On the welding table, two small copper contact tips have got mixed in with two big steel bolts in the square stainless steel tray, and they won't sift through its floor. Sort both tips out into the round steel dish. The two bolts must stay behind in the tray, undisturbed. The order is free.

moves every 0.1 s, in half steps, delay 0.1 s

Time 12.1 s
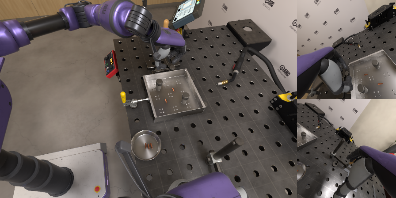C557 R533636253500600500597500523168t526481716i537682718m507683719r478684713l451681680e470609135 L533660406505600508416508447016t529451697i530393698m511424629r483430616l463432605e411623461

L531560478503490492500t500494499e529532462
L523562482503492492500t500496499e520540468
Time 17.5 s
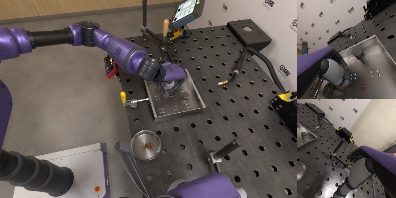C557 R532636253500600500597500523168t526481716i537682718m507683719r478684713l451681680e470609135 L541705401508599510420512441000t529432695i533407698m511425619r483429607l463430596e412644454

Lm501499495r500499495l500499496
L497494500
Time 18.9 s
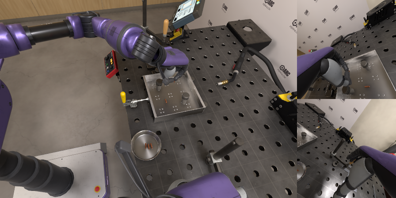C557 R532636253500600500597500523168t526481716i537682718m507683719r478684713l451681680e470608135 L533671389503600508418508443000t529432695i532407698m512422612r482426600l462428591e420628450

L448500404499510519500
L448504404498510520500e541482446
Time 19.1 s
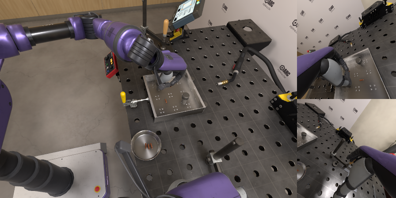C557 R533636253500600500597500523168t526481716i537682718m507683719r478684713l451681680e470609135 L528671379498600508416503446000t529432695i532407698m512422612r482426600l462428591e423628446

L448504404498508520500e541442453
L448502404498508520500e539418456
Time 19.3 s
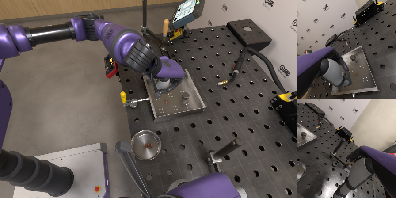C557 R532636253500600500597500523168t526481716i537682718m507683719r478684713l451681680e470609135 L522673369492599508414497449000t529432695i532407698m512422612r482426600l462428591e427622442

L448502404498510520500t500496499r500499500e534412456
L447500406496510519500e532414449
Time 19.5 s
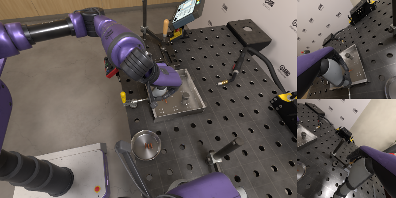C557 R532636253500600500597500523168t526481716i537682718m507683719r478684713l451681680e470609135 L516673358486599508413492452000t528432695i532407698m512422612r482426600l462428591e430612438

L447500406495508521500e528416446
L447500406493508520500e528436439
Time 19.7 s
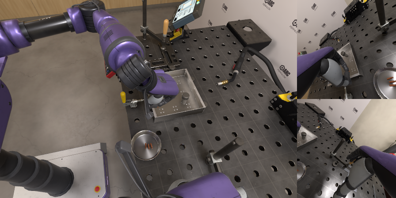C557 R533636253500600500597500523168t526481716i537682718m507683719r478684713l451681680e470608135 L510673348480598508412486454000t528432696i532407698m512422612r483426600l462428591e433602432

R496500499 L447504406494508518500e527458438
L450504405496508517500e525468437
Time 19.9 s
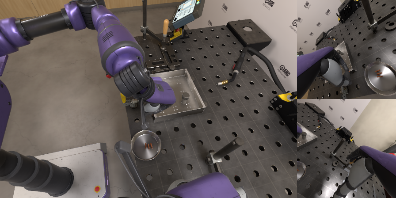C557 R533636253500600500597500523168t526481716i537682718m507683719r478684713l451681680e470608135 L504674338474596508412480457000t528432696i532407698m512422612r483426600l462428591e436595426

L444514406496508517500e526496435
L451524414495508514500e525520441
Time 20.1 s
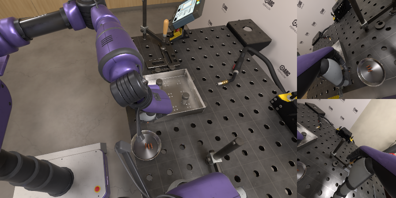C557 R532636253500600500597500523168t526481716i537682718m507683719r478684713l451681680e470608135 L498675328468595508412474459000t528432696i532407698m512422612r483426600l462428591e438593419

L459542429496506509500
L470552452497502505500
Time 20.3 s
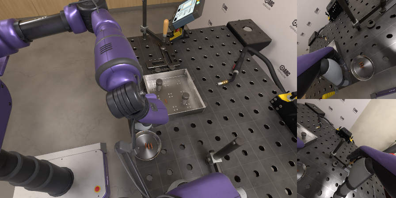C557 R532636253500600500597500523168t526481716i537682718m507683719r478684713l451681680e470608135 L494680320465593508412471462000t528432696i532407698m512422612r483426600l462428591e441595413

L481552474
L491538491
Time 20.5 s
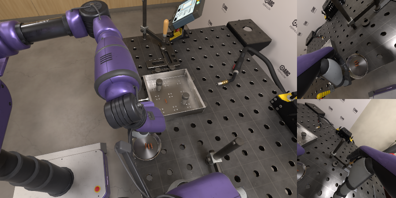C557 R532636253500600500597500523168t526481716i537682718m507683719r478684713l451681680e470608135 L492686317464593508413470462000t528432696i532407698m512422612r483426600l462428591e442599411

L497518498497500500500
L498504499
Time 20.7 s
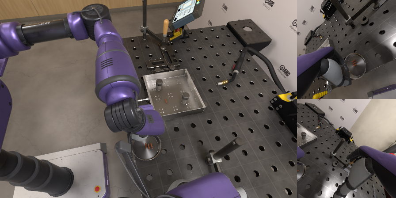C557 R532636253500600500597500523168t526481716i537682718m507683719r478684713l451681680e470608135 L492688317464593508413469462000t528432696i532407698m512422612r483426600l462428591e442601411

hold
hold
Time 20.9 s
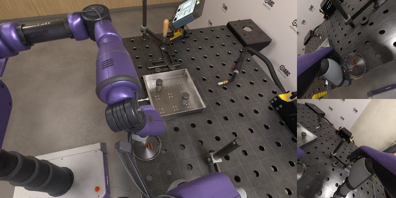C557 R532636253500600500597500523168t526481716i537682718m507683719r478684713l451681680e470608135 L492688316464593507413469462000t528430695i532408698m512422612r483426600l462428591e442601411

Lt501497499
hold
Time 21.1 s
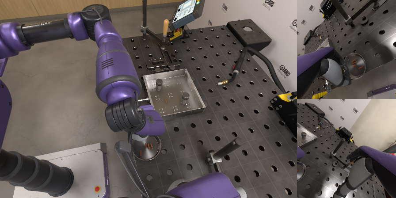C557 R532636253500600500597500523168t526481716i537682718m507683719r478684713l451681680e470608135 L492688317464593507413469462000t528430695i532408698m512422612r483426600l462428591e442601411

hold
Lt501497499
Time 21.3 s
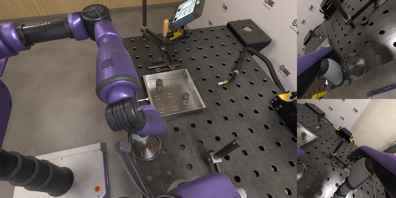C557 R532636253500600500597500523168t526481716i537682718m507683719r478684713l451681680e470608135 L492688317464593507413469462000t529430695i532408698m512422612r483426600l462428591e442601411

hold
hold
